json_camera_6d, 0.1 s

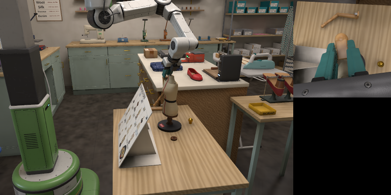R 114 -132 1317, -22 58 78, 92 -14 36, 21. Base. Camera 654, -1 -94 -35
{"arm": {"position": [0.114, -0.132, 1.317], "rotation": [-0.323, -0.800, 0.506, 0.921, -0.144, 0.361], "gripper": 0.021}, "base": [0.000, 0.000, 0.000]}

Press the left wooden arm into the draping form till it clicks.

{"arm": {"position": [0.114, -0.130, 1.318], "rotation": [-0.322, -0.801, 0.505, 0.921, -0.143, 0.361], "gripper": 0.000}, "base": [0.000, 0.000, 0.000]}
